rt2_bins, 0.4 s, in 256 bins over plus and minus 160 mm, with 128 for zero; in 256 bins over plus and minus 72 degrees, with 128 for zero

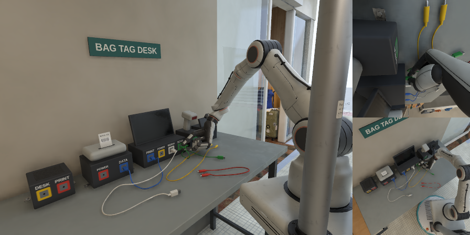R 613 247 902, -1 98 -21, -31 -20 -93, 0, tips 16 60 174, 24 81 180, 9 64 89, -15 62 79, -32 60 72. Base. Camera -342 519 1268, 95 -23 -20, -24 -97 -5

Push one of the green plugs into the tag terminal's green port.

0 131 129 129 124 134 126 255 128 128 128 128 128 128 128 128 128 128 128 128 128 128 128 128 128 128
